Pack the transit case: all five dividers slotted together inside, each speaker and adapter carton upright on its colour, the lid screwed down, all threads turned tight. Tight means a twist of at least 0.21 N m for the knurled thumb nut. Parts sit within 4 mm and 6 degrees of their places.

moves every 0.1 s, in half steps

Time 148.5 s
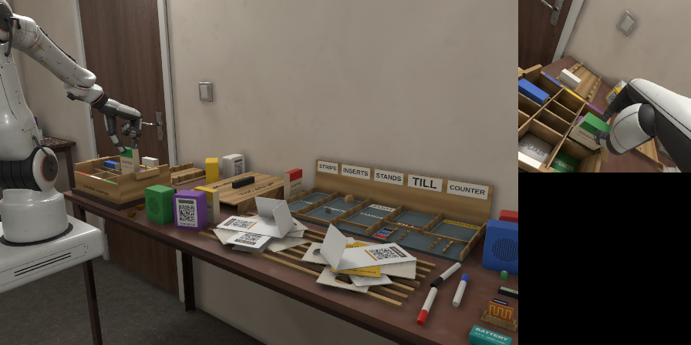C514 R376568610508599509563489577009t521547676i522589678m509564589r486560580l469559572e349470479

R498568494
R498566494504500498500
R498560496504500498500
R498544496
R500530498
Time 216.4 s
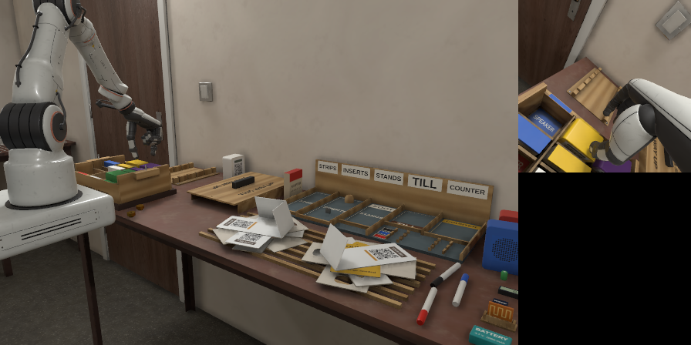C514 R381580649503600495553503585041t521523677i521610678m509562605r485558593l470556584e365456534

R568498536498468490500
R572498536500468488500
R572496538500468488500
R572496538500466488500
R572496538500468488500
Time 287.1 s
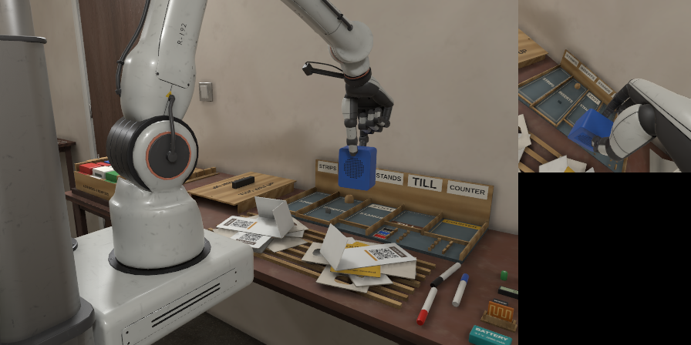C514 R561551517500600499555500583028t521534677i522602678m509564589r486561579l469560572e476445424

R404498554500502502500
R404496556
R404496556502502502500
R406496554
R404498554502502500500
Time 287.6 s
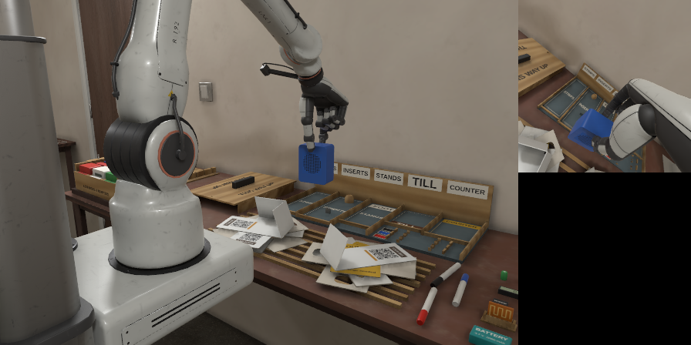C514 R535551532500600500557500582028t521534677i522602678m509564589r486561579l469560572e467444424

R404496556
R406498554500502502500
R408498554
R406498556502502502500
R406496556502502502500
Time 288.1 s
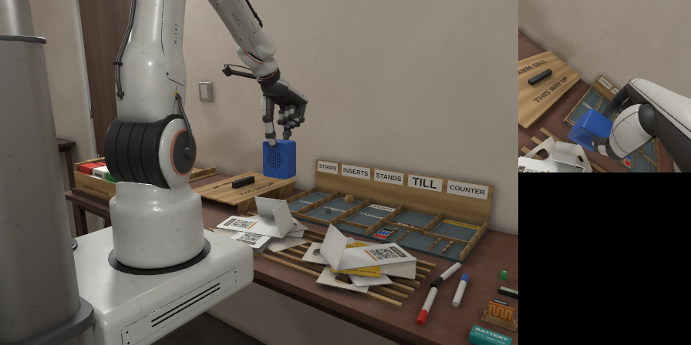C514 R509551548501600500559500581028t521534677i522602678m509564589r486561579l469560572e463444428

R406496554500502502500
R410498552500502502500
R420498546502502502500
R438498534
R456496522
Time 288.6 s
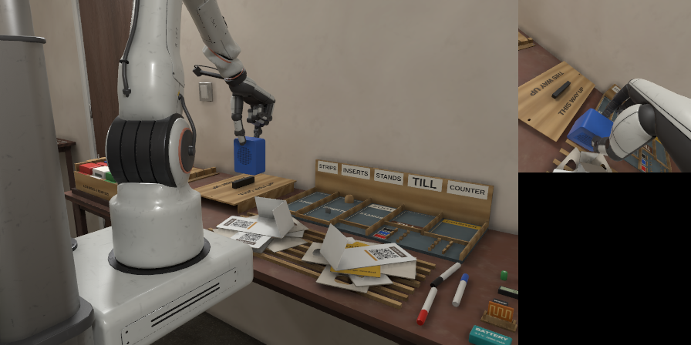C514 R488551561500600499560500580028t521534677i522602678m509564589r486561579l469560572e459446436

R478496508
hold
R502496498
hold
hold
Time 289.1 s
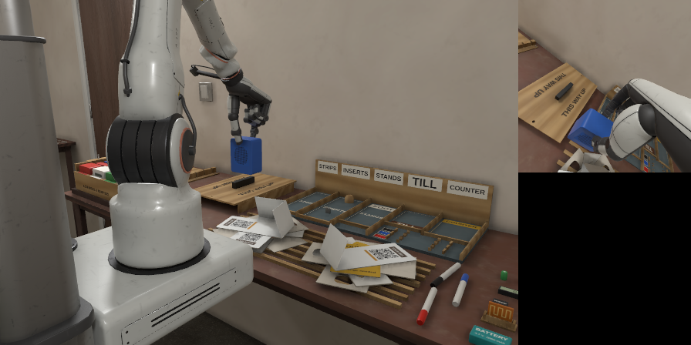C514 R486551562500600500560500580028t521534677i522602678m509564589r486561579l469560572e459446437

hold
R502496494
R504496494
hold
R500496496
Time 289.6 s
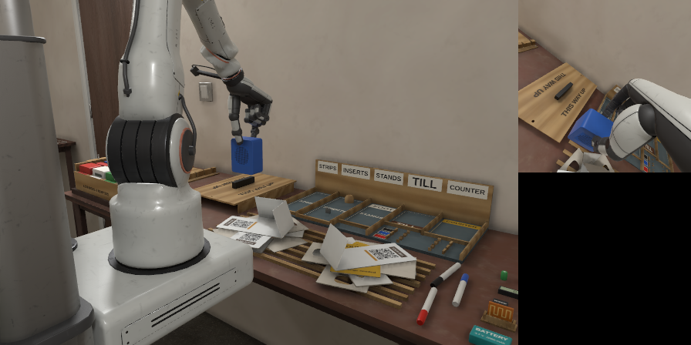C514 R487551561500600500560500580028t521534677i522602678m509564589r486561579l469560572e459446437

hold
hold
B500502500
B500508500
B500518500
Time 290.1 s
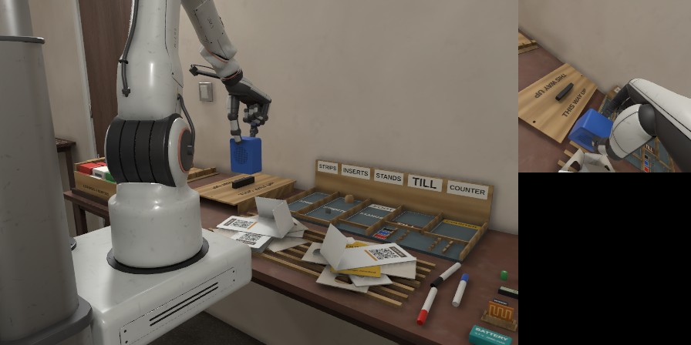C514 R485551562499600500560500580028t521534677i522602678m509564589r486561579l469560572e458446437

B500529500
B501539500
B501548500
B501554499
B501560499
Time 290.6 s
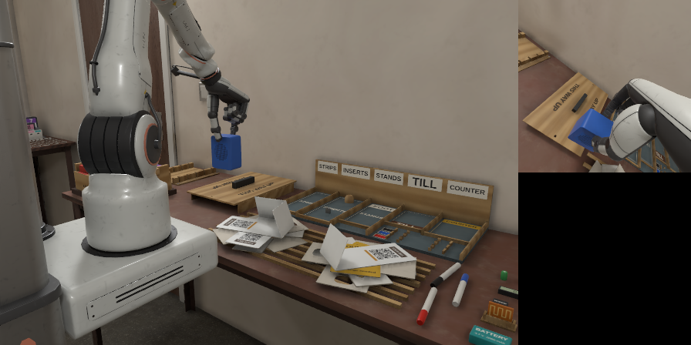C514 R466551579500600500560500580028t521534677i522602678m509564589r486561579l469560572e441446452

B501563500
B501566500
B501566500
B501565500
B501561499
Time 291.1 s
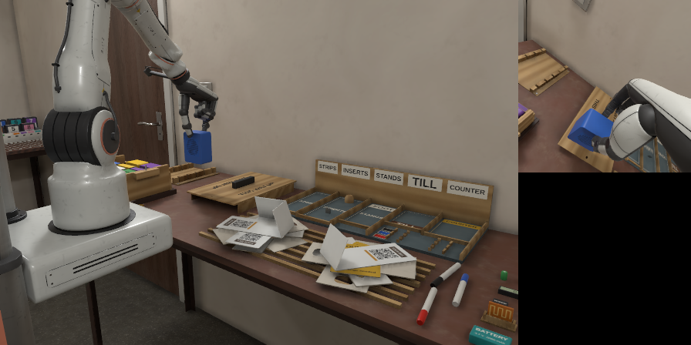C514 R439551602500600500560500580028t521534677i522602678m509564589r486561579l469560572e414446476

R502496496 B501557499
B501551500
B501544500
B500534500
B500524500
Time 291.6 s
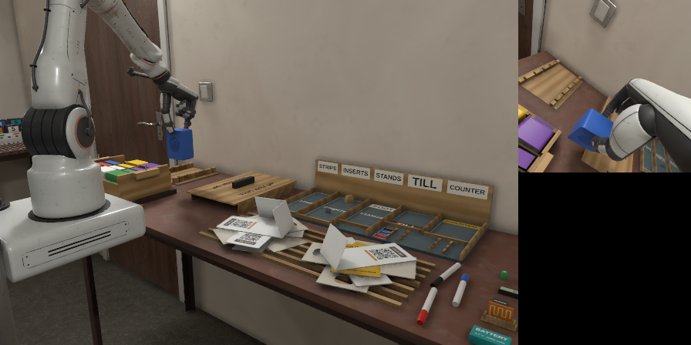C514 R421551618500600500560500580028t521534677i522602678m509564589r486561579l469560572e394446493

B500514500
hold
hold
hold
hold
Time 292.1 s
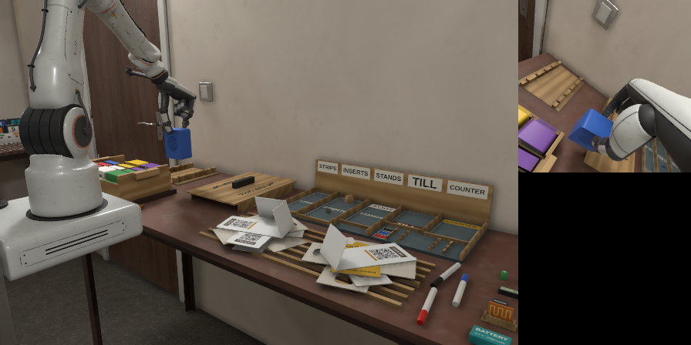C514 R420551619500600500560500580028t521534677i522602678m509564589r486561579l469560572e392446495

hold
R482496508
R460496520
R436496536500502500500
R420498544
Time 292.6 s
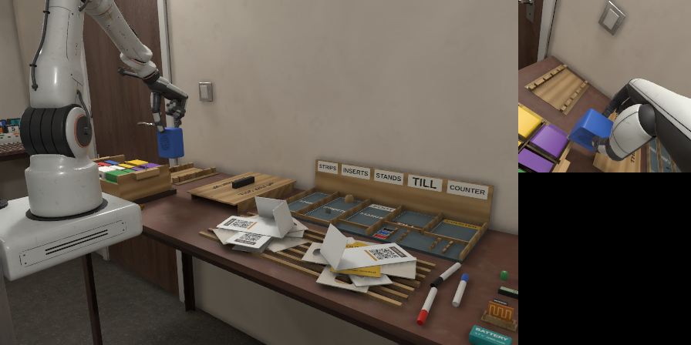C514 R409551626500600500561500579028t521534677i522602678m509564589r486561579l469560572e390447499

R410496552500502500500
R406496554
R408496554502502500500
R408496552
R406496552
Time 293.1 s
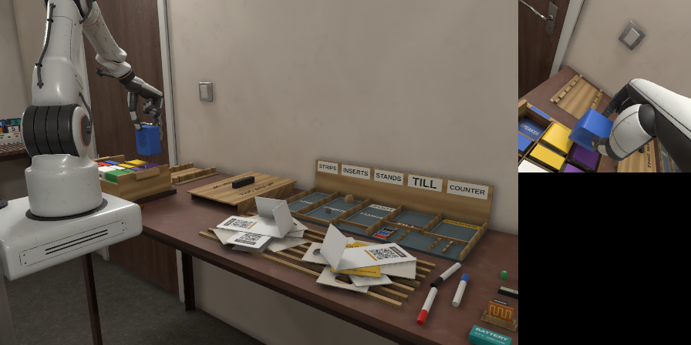C514 R384551641500600500562500578028t521534677i522602678m509564589r486561579l469560572e382454512

R408496552502502502500
R406496554
R408498554500502500500
R412498550
R418502546
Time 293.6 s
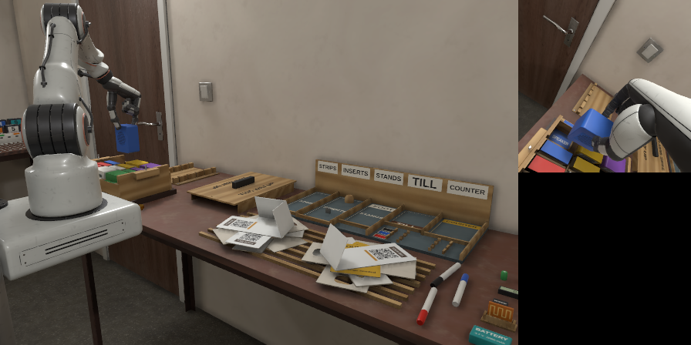C514 R358551656501600499564501577028t521534677i522602678m509564589r486561579l469560572e371468528

R446512530
R474524514
R494516504504500502500
hold
R500494496
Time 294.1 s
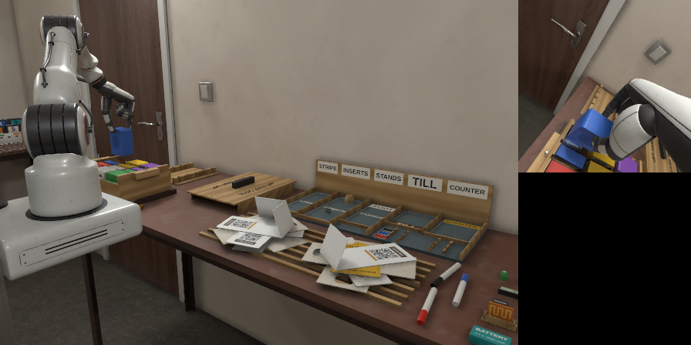C514 R353555660500600500564500577028t521534677i522602678m509564589r486561579l469560572e367475533

hold
R500500496500500500500
R500510496
R498526496498502500500
R500548498
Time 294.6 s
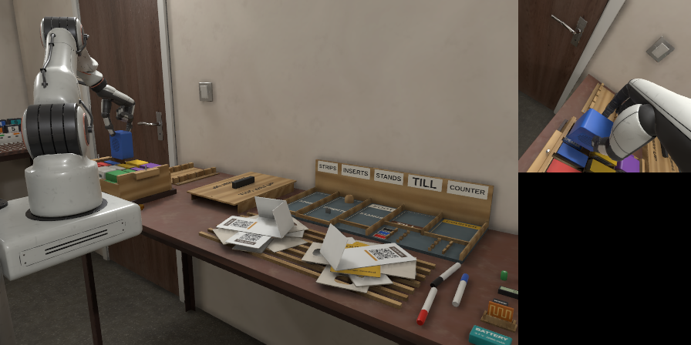C514 R352560659500600499565501576028t521534677i522602678m509564589r486561579l469560572e367476533

R502562500498500500500
R504570500498500502500
R504568500498500502500
R504560500498500502500
R504552500
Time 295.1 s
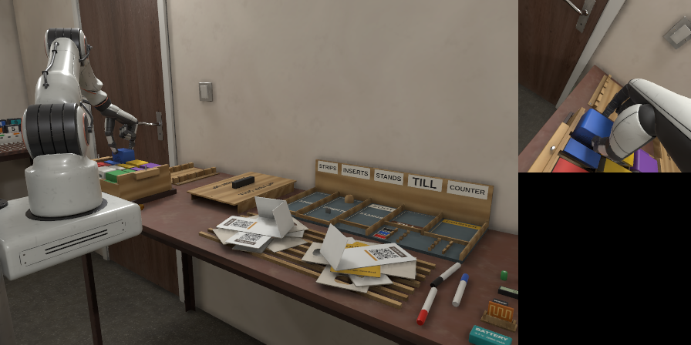C514 R353579660499600496565503576028t521534677i522602678m509564589r486561579l469560572e366482538

R502538500500500502500
R500528496
R500518498
R500518496
hold
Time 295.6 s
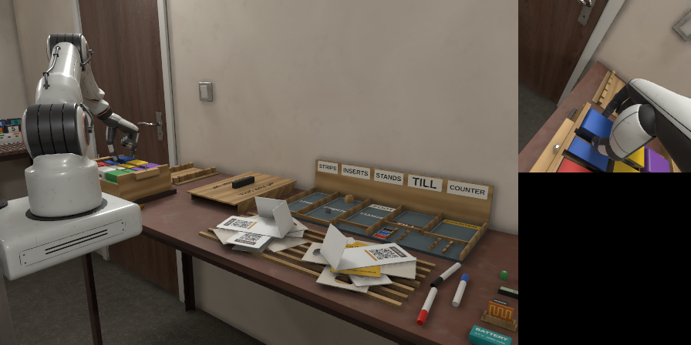C514 R353587660498600496565504576028t521534677i522601678m509564589r486561579l469560572e366486540

R500500496
hold
hold
hold
R502498498t501511498i501490498
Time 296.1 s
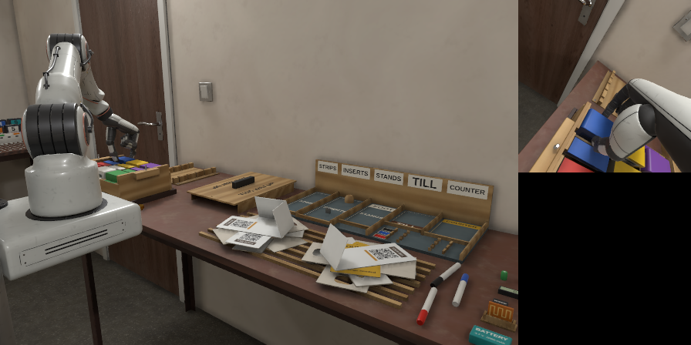C514 R353587660498600496565504576028t521534677i522601678m509564589r486561579l469560572e366486540

R502500498t500504499i500497499
Rt500499500i500501500
R500498496t500499500i500501500
R500486496t500498500i500502500
R500474498
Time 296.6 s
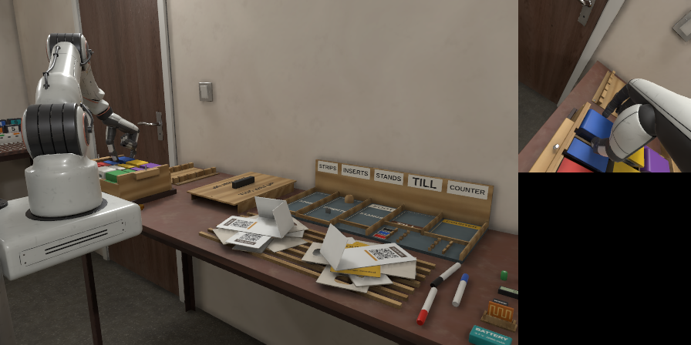C514 R353585660498600496565504576032t521531677i521604678m509564589r486561579l469560572e366485540

R500464498
R500466496t500499500i500499500m500500501r500500501l500500501
R500476496t500498500m500499507r500496504l500500504
Rm500499508r500497509l501497507
Rm500500508r500499506l502495506
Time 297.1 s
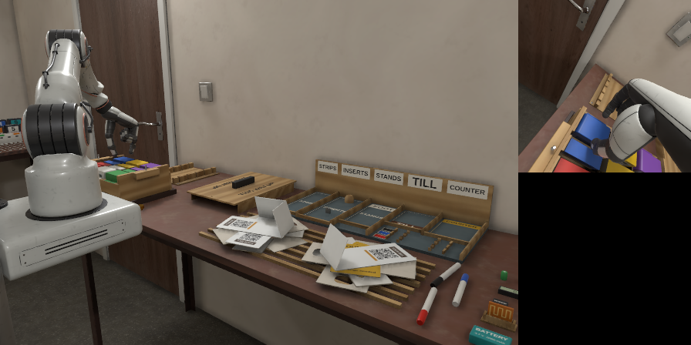C514 R353580660498600496565504576033t521529677i521603678m509563596r486557586l469557578e366483539

Ri500501500m500500508r500500504l501498506
Rm500499506r500499504l500501501
Rt500495501i500507502m499500506r500499504
Rt500482503i501521503m498505533r500495517l501497506
Rt500469502i504533501m497537564r497515558l502497536
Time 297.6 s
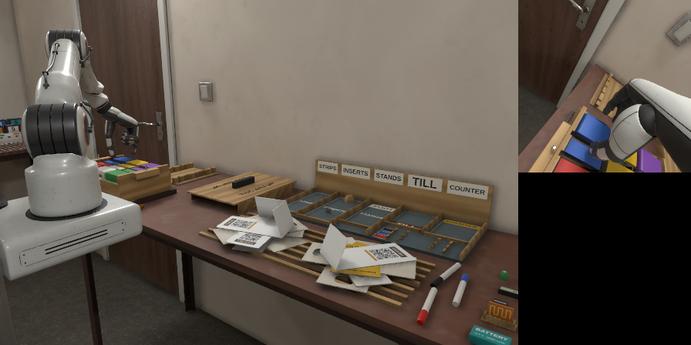C514 R353580660498600496565504576055t521516679i522621681m508563626r486552603l470554586e366483539

Rt501468499i507532498m497571564r496555577l497527567
Rt501475495i505517497m499569536r495591557l489580558
Ri504509497m500547509r499576520l489588523
Rm500521500r501537500l494552497
Rm500510500r501512498l500518494
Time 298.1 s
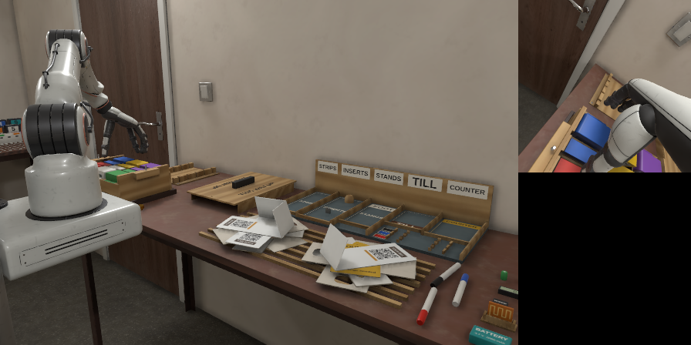C514 R353580660498600496565504576136t521485675i529642679m506647678r482647673l460640649e366483539

Ri501507498m500504500
Rl501504498
Rl500504498
R504498496t500509502i500498501m500498500r500498500l500501500
R520498492500506500500t500514502i500491501m500492500r500492500l500495503
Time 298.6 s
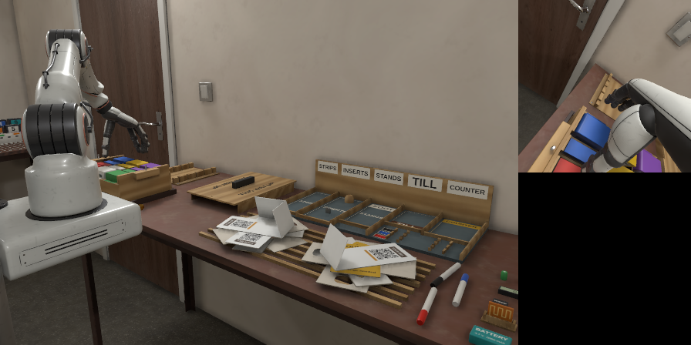C514 R354580660498600496565504576136t522489676i530645678m506648678r482648673l461645647e366483539

R542498484500514500500t500517502i500488501m500488500r500488500l500492504
R570498474500524498500t500512500i500489500m500488500r500489500l500494503
R590498466502532498500t499510500i500490500m500488500r500489500l500494503
R598496464502534498500t499510500i500490500m500488500r500488500l500495502
R604496462500536498500t500512500i500490500m500488500r500488500l500493503
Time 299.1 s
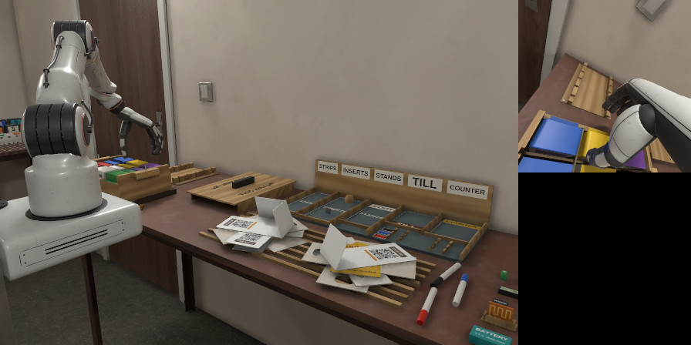C514 R375580653498600498582503557095t521510677i530626679m506627678r483628673l461634652e372478536

R606498460498538498500t500510500i500490500m500488500r500488500l500493503
R608498460498538496500t500508500i500490500m500488500r500488500l500490503
R604498462498536496500t500508500i500490500m500488500r500488500l501486502
R606498462500536496500t500508500i500489500m500488500r500488500
R606498462500536496500t500508500i500488500m500488500r500488500l500494498
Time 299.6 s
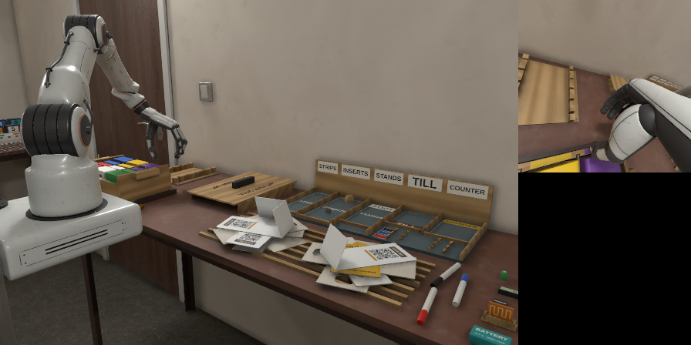C514 R405580643499600499597501524062t521524677i530609679m506607678r483608673l462617656e381474535

R606498462498538496500t500509500i500487500m500488500r500488500l499493499
R606498462498538496500t500509500i500487500m500489500r500489500l499490500
R606498462500538496500t500510500i500493500m500494500r500495500l500488500
R606498462500536498500t500502499i500497499m500499499r500497500l500488500
R604498462500536498500t501506498i500495498m500497499
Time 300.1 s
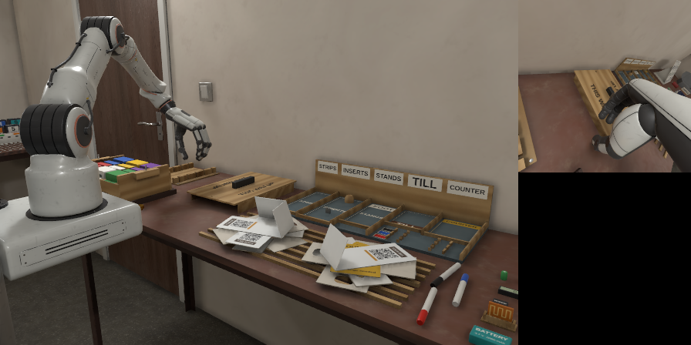C514 R434580633500600499599500489038t521536677i530594678m506595678r483596673l461600655e392475536

R606498462498538496500t500503500i500499500m500499500l500499500
R604498462498536496500t500504500i500498500m500499500l500499500
R604498462500536496500t500507499i500497500m500499500
R606500462500536496500t500499500i500501500m500501500
R604502464500536498500
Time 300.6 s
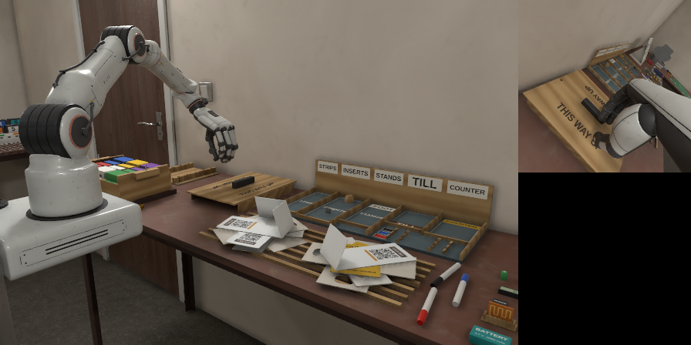C514 R463580624502600498589498455031t522541676i530592678m506594678r483595673l460598655e405482539

R604508464500536498500t500496501m500501500
R584530470500530498500
R564556476500522496500
R536562484500512496500
R512546492500504498500
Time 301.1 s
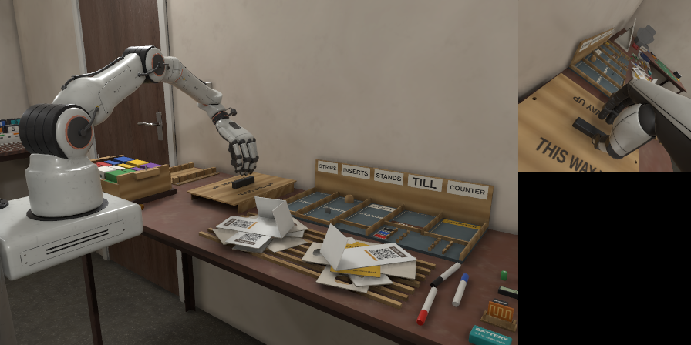C514 R481592618502600498578497437035t522538677i530594678m506595678r483595673l460598655e416495543

R502524498
hold
hold
hold
R498512496
R498526496
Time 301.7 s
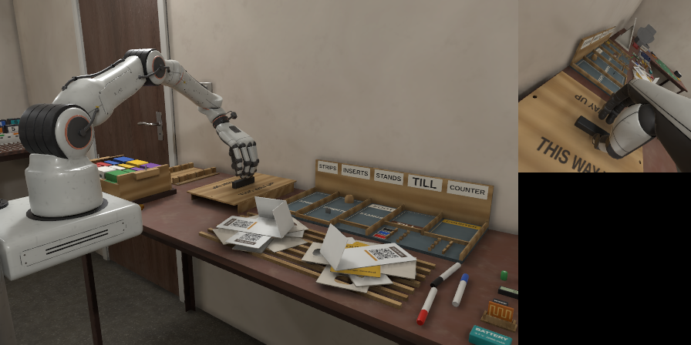C514 R481595618503600498578497437035t522538677i530594678m506595678r483595673l460598655e416497544

R498532496
R500524498
R500512498
hold
hold
R500500496t500503500i500498500m500498500r500497500l501497500
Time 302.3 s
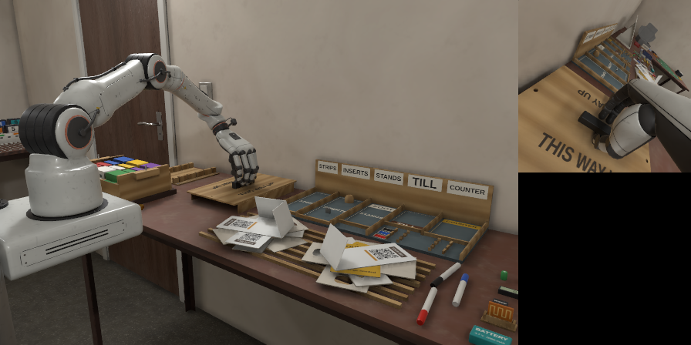C514 R480600618503600498578496437035t522538677i530594678m506595678r483595673l460598655e417500545

R500502496t500505500i500495500m500496500r500495500l501494500
Rt500505500m500496500r500495500
Rt500504500i500495500m500496500r500495500l500495500
Rt500504500i500495500m500496500r500495500l500495500
Rt500504500i500495500m500496500r500495500l500495500
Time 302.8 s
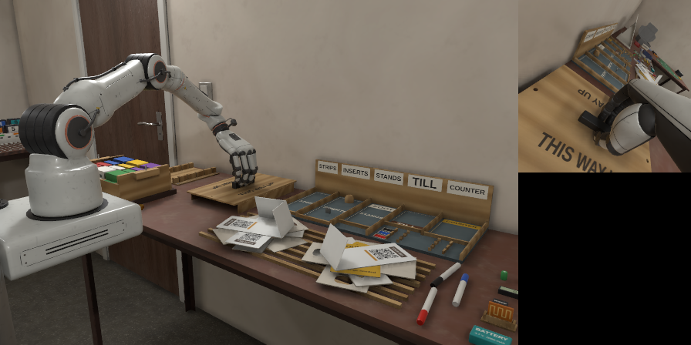C514 R480601617503600498578496437021t522545677i530587678m506589678r483588673l461590655e417500545

Rt499504500i500495500m500496500r500495500l500495500
Rt499499500i500499500m500496500r500495500l500495500
Rm500496501r500499500l500495500
Rt500503499i500498499m500501500r500498499
Rt501516496i500492498m500499499r500497499
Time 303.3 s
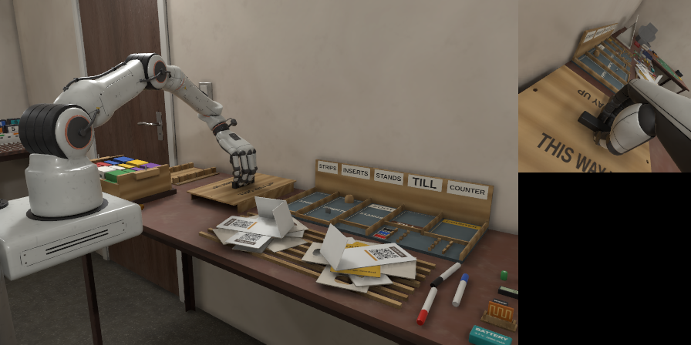C514 R480601617503600498578496437018t521545677i530584678m506584678r482584673l461582655e417500545

Rt503527492i499486496m500496497r500497499
Rt503534488i499482494m500492497r500495498
R500494496t503532488m500492497
R498488494t503532488i499481493
R496480492500502500500r501495498
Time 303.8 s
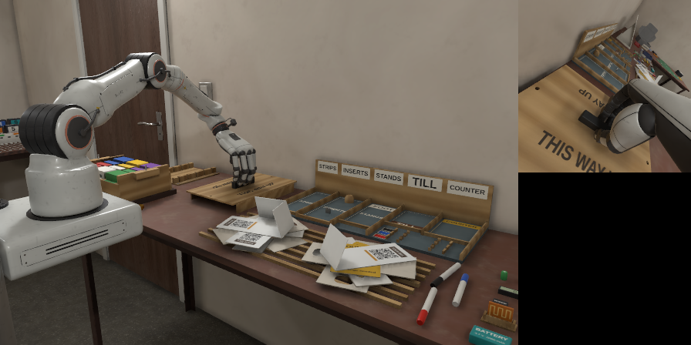C514 R480601617503600498578496437014t522548677i530584678m505584678r482583673l461582655e416499544

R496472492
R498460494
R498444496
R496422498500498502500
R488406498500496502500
